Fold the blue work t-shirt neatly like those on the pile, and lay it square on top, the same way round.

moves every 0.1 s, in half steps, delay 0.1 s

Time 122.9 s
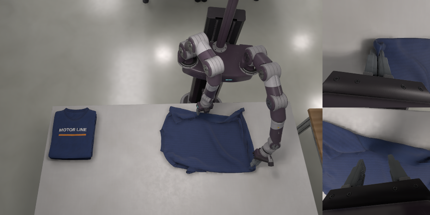C565 R564908433499600501596500528055e561782440 L639928352467587463406472517007e648821413

L462498516500508500500 B515499521
L462498516500508500500 B514499519
L465498513500508500500 B513499518
L467498512500508500500 B512499517
L469496513500506500500 B511499515
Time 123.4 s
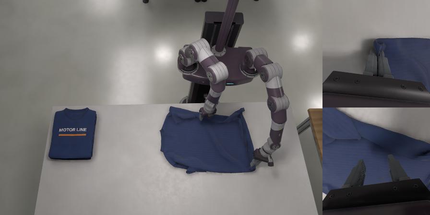C565 R568908425499600501594500535055e564782432 L639928352467587463406472517007e648820410

L474496512500506500500 B509499513
L477498509 B508499511
L480498507498504501500 B507499510
L486498505 B505500507
L492498506500502500500 B503500505
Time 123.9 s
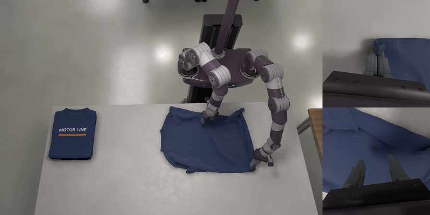C565 R571908421499600501592500538055e566782427 L639928352467586462406471517007e649819409

L494496505
hold
hold
hold
hold
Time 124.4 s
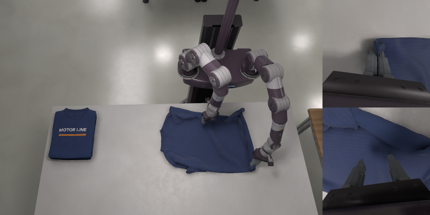C565 R571908420499600501592500539055e566782427 L639928352467587462406471517007e649819409

hold
R504500492500502497500
R520504463498504491500
R536508421497510482500
R543506376497514475500
R527504341498516474500
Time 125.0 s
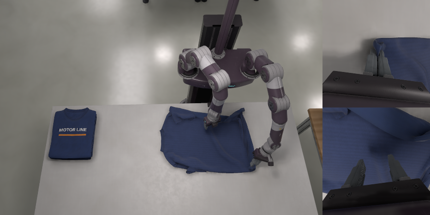C565 R576910409508600500594493534055e565784422 L639928353467587462406472517007e649819409

R493500319497518480500
R444496310494520489500
R397492317494522502500
R360490340495526514500
R343488372494526522500
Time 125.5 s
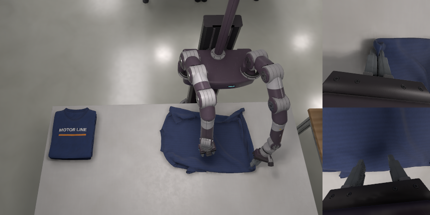C565 R564909362516599496597485518055e550793403 L639928352467587462406471517007e649818409

R357486407492524523500
R394488441494518519500
R443492473497510512500
hold
hold
